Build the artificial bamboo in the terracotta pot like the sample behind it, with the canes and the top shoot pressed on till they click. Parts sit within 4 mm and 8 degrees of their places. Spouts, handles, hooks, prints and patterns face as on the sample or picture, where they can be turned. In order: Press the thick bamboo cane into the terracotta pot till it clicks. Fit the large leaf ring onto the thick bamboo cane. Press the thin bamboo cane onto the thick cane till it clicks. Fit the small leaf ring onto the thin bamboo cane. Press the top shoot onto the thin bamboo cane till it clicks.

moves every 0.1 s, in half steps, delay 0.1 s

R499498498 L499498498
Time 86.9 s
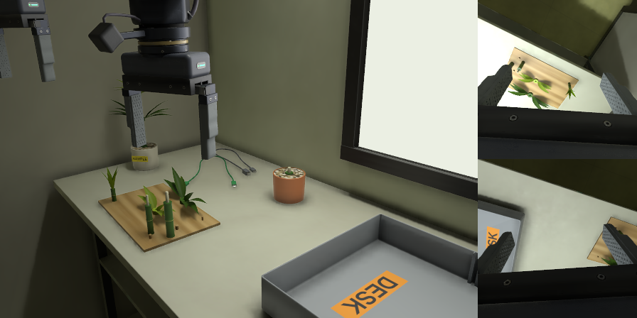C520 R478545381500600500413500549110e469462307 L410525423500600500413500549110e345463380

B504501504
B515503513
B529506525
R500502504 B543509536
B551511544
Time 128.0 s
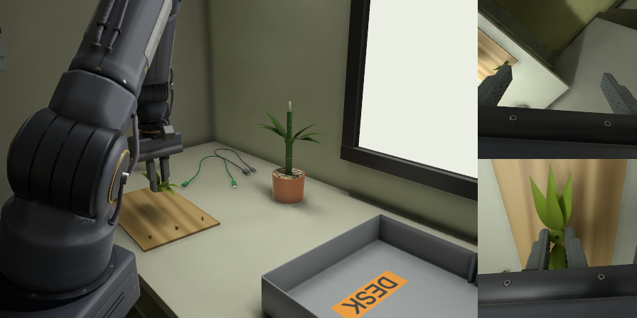C520 R455592461500600500420500440018e474477413 L368525456500600500403500523110e324463391

R564420515
R571430516500498500500
R575432519
R580432520500498500500
R577438519
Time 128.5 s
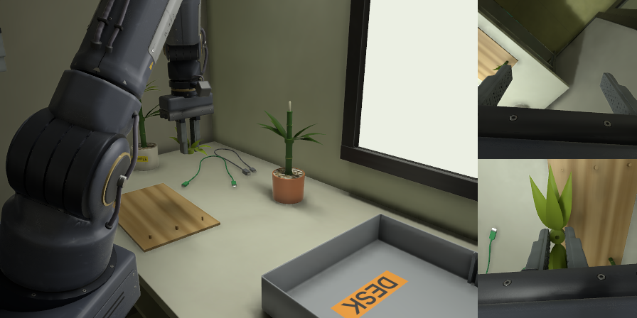C520 R474572466500600500421500439018e482472400 L368525456500600500403500523110e324463391

R584440519500498498500
R584444521500498498500
R586446521
R586448521500498500500
R586452521
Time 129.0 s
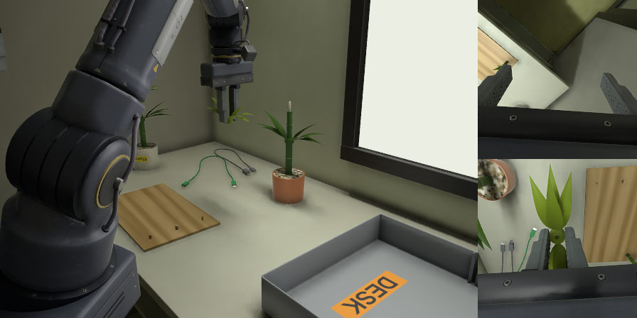C520 R497556472500600499422499438018e487473398 L368525456500600500403500523110e324463391

R590454522
R590460522502498498500
R592462522
R582476520500498500500
R571488518500498500500
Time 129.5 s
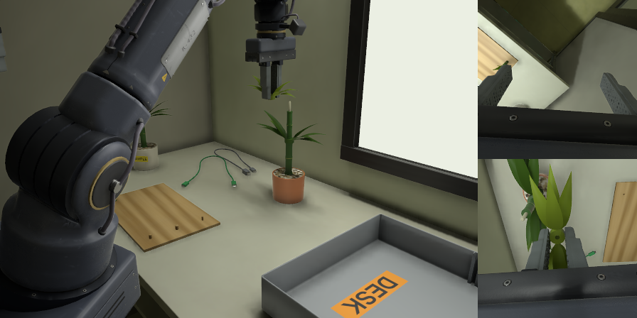C520 R521545478500600500423500436018e493480404 L368525456500600500403500523110e324463391

R548502513
R524510505
R508508500
hold
hold
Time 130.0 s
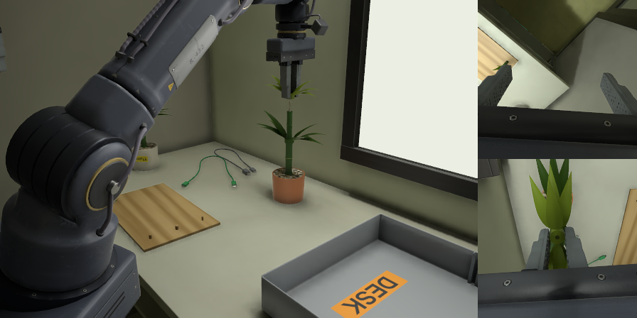C520 R530546480500600500423500436018e496488410 L368525456500600500403500523110e324463391

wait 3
R498498498
hold
hold
R498500498
R498504498
R498508498
R500510498
R500512498
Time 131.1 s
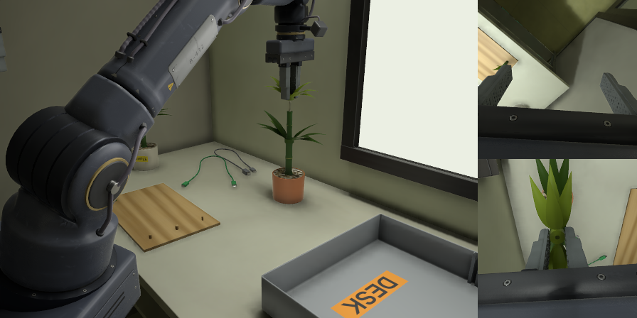C520 R530547481500600500423500436018e496488410 L368525456500600500403500523110e324463391

R500510498
R500510498
R500510498
R498510498
R498510498
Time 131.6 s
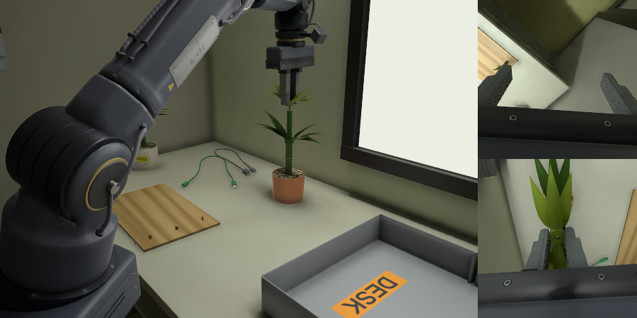C520 R530551481500600500423500436018e497488410 L368525456500600500403500523110e324463391

R500508498
R500508498
R500510498
hold
hold
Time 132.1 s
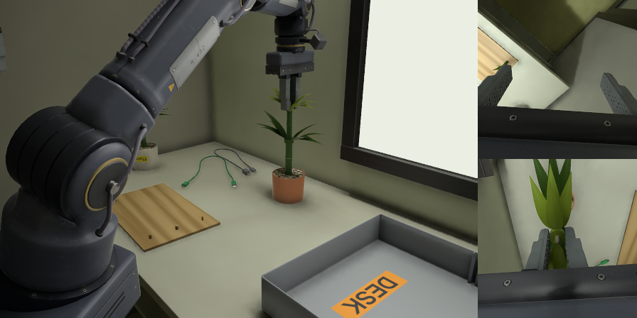C520 R530554481500600500423500436018e497488410 L368525456500600500403500523110e324463391

hold
hold
R500500498
hold
hold
R500502498500500500522
hold
hold
R500500498
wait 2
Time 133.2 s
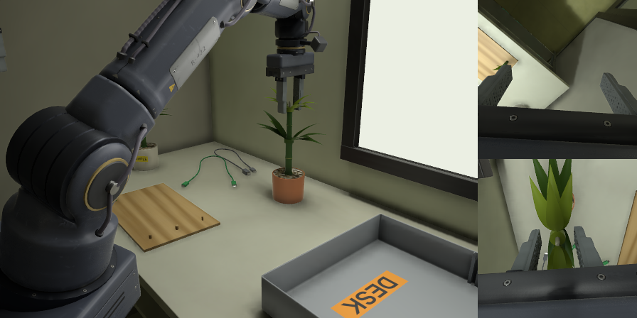C520 R530555481500600499423499436040e497489410 L368525456500600500403500523110e324463391

hold
hold
R498488498
R498474498
R493454497502500502500
R484442493505500503500
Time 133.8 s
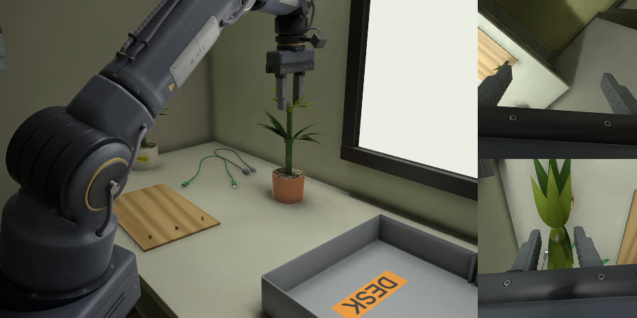C520 R530552481500600500423500436040e497488410 L368525456500600500403500523110e324463391

R450456484509500506500
R415482475515500511500
R397504468515502513500
R400518470515502513500
R400528472517502513500
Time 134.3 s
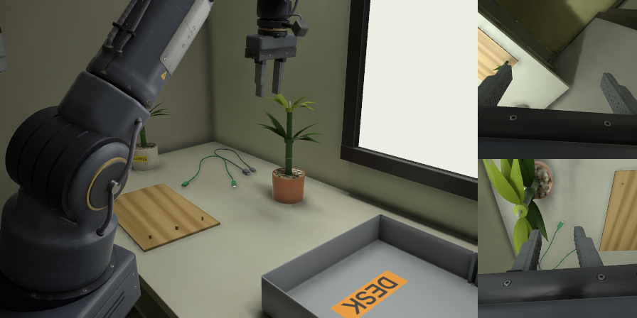C520 R515544476493599509423500436040e493477397 L368525455500600500403500523110e324463391

R402532471517502513500
R403536473515500513500
R403538475515500513500
R403540477517502513500
R405540477517502513500
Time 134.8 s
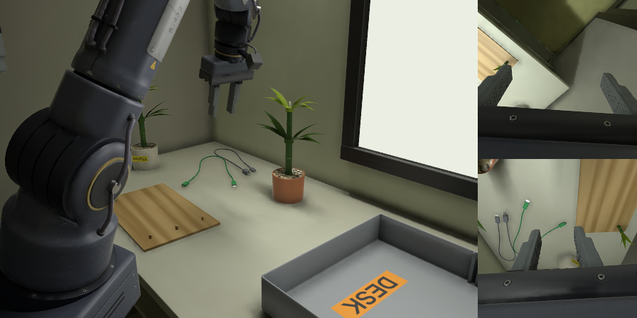C520 R488554469482595524422501437040e489469383 L368525456500600500403500523110e324463391

R407542476515500513500
R406542479515500513500
R406546483517502513500
R407548485517502515500
R412548488515500513500
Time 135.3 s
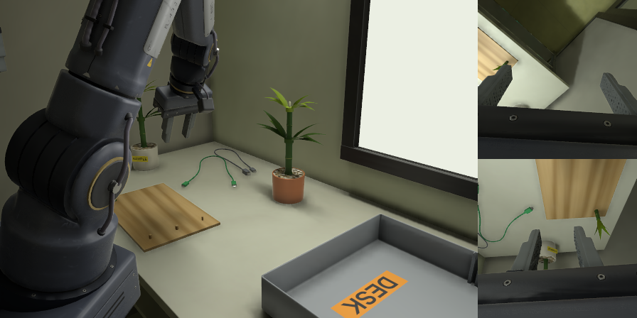C520 R462566464471588539421501439040e487467379 L368525456500600500403500523110e324463391

R410550490517500513500
R409554494517502513500
R416554499517502513500
R428550507515500511500
R448544513512502510500
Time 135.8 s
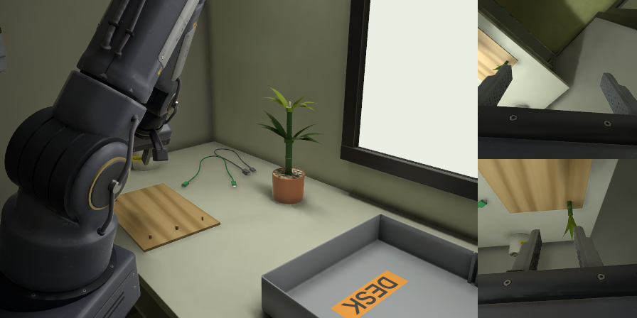C520 R438581462462577551420501440040e491474394 L368525456500600500403500523110e324463391

R466530513509502506500
R482518510505500503500
R491506506
hold
hold
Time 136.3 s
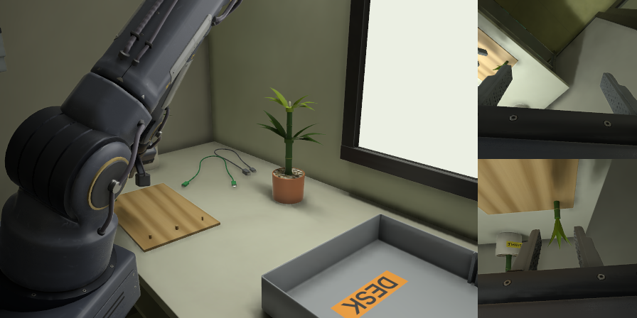C520 R429588465458571557420501440040e493484407 L368525456500600500403500523110e324463391

hold
hold
R497506505
R492516512500500502500
R484528522
R478540531
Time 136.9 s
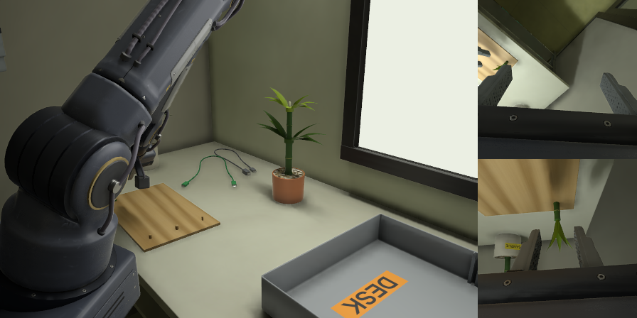C520 R428591467458571556420500440040e494485410 L368525456500600500403500523110e324463391

R473548536
R471548537
R476538530
R482528522
R487520517
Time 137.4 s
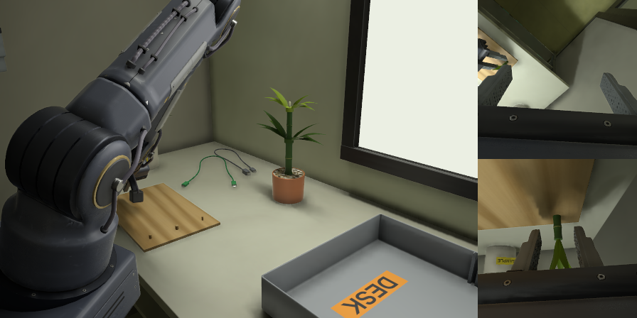C520 R422602477458571556420500440040e489497424 L368525456500600500403500523110e324463391

R490514512
R495506505
hold
hold
R502498498502500500460
hold
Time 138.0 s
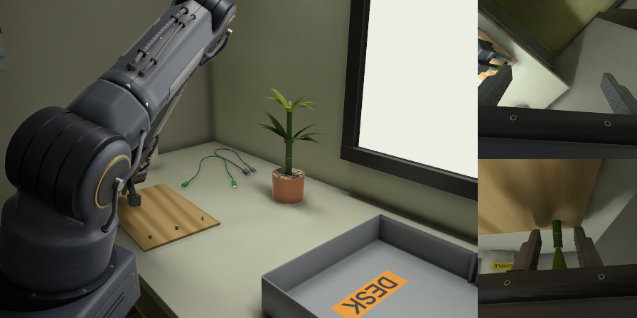C520 R420605479458571557420500440040e487500428 L368525456500600500403500523110e324463391

R500500498
hold
hold
hold
hold
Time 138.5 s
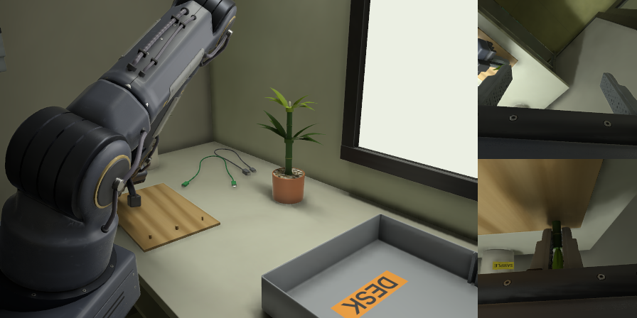C520 R420605479458571557420501440010e487501428 L368525456500600500403500523110e324463391

hold
R500484498
R502468500
R514448499500504502500
R530432498500508502500
R553422497500510500500
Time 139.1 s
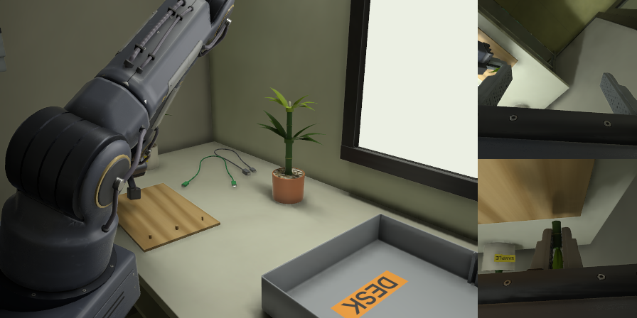C520 R421599479458570558419500441010e487495424 L368525456500600500403500523110e324463391

R571422497500512500500
R587424498500514500500
R591428497500514500500
R594432499500516500500
R596434498500516500500
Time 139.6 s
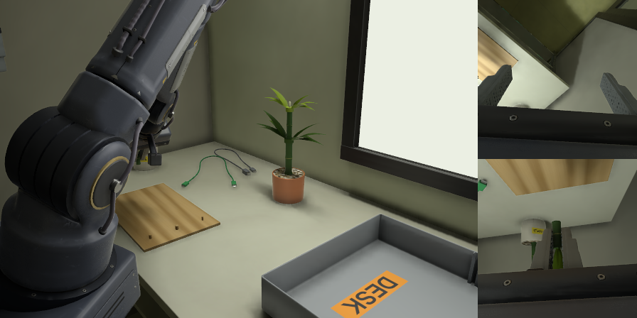C520 R440579479465570562413500451010e492479401 L368525456500600500403500523110e324463391

R594438499500514500500
R598438498500514500500
R598440498500514500500
R597442496500514500500
R599444496500514500500
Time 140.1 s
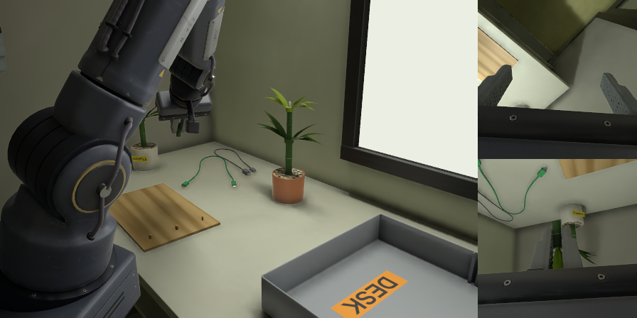C520 R467562478474570566407500464010e495472380 L368525456500600500403500523110e324463391

R602444497500514500500
R598448498500514500500
R602448497502514498500
R602452497502514500500
R604452497500516500500
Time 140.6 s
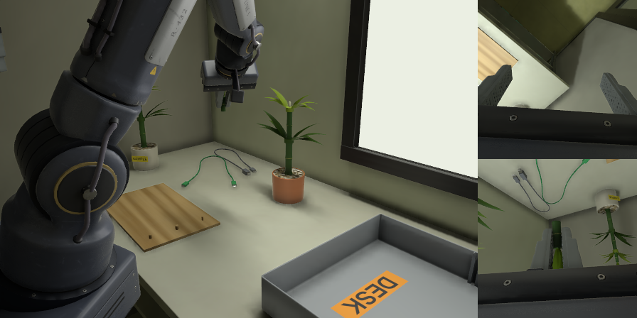C520 R494548478483571569403500476010e494469369 L368525456500600500403500523110e324463391

R604454497500516500500
R603456495500514500500
R595468494500512500500
R581480497500512500500
R557496498502510498500
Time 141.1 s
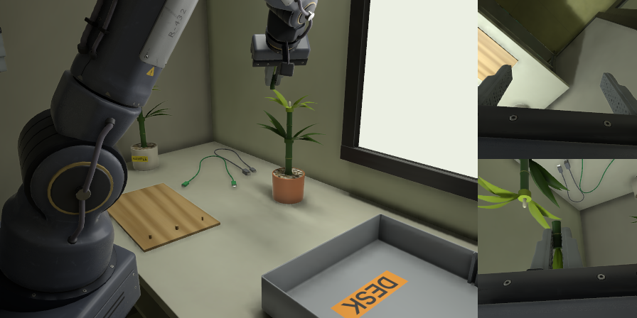C520 R522536477492571570401499489010e496470368 L368525456500600500403500523110e324463391

R534508497
R514508497500502500500
hold
hold
hold
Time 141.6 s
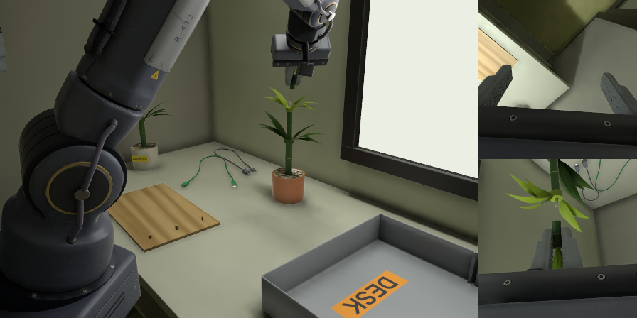C520 R531537477495571571400500493010e498472369 L368525456500600500403500523110e324463391

hold
hold
R496496499
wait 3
R499506506
R497516517500500498500
R497528523
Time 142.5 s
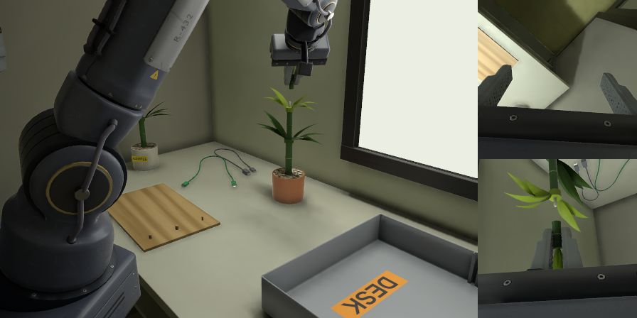C520 R530537477495571571400500493010e498472370 L368525456500600500403500523110e324463391

R498534521502500498500
R499532513
R498528502
R497522496
R497522496
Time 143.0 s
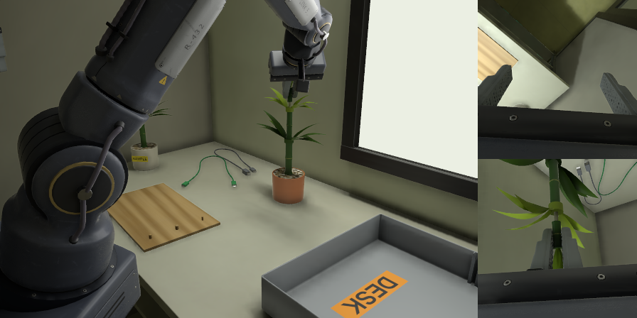C520 R530546482496570571400501493010e502475374 L368525456500600500403500523110e324463391

R500522498
R500524498
R500534498
R499542496
R499544496
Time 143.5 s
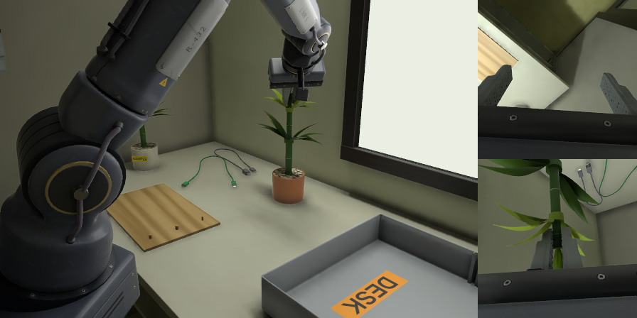C520 R530548482497569572400502494010e504476374 L367525455500600500403500523110e324462391

R499542496
R500528498
R500514498
R500504498
R500496498
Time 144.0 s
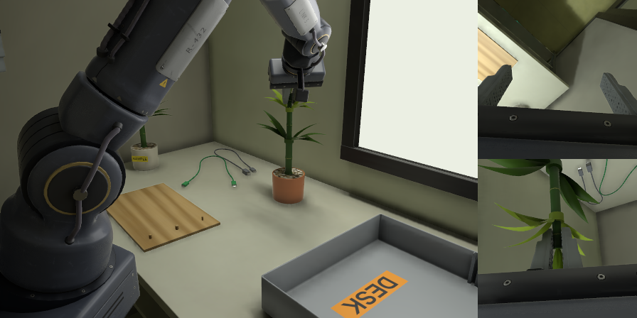C520 R530548482496569573400502493010e504477374 L368525455500600500403500523110e324463391

R500494498
hold
hold
hold
hold
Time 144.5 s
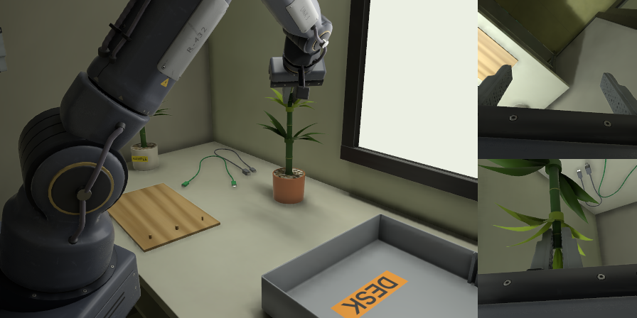C520 R530548482496570571400501493010e503476374 L368525456500600500403500523110e324463391

hold
R498498498
hold
hold
hold
R500498498500500500512
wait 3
